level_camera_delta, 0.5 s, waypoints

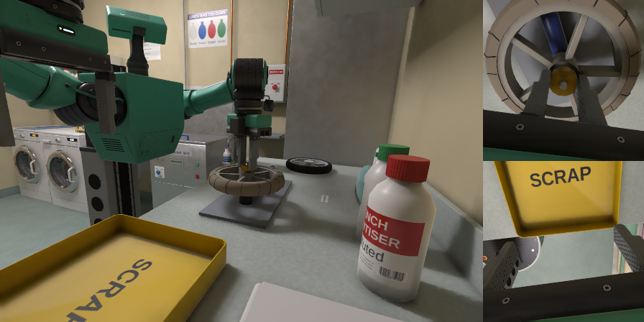R -213 30 281, 0 100 0, -31 0 -95, 110. L 18 135 559, 1 100 0, 66 0 -75, 29. Base. Camera 248, 1 22 97, 100 -2 0

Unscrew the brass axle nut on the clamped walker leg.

R500500500499500500500 L500500500499381500472 B500501500
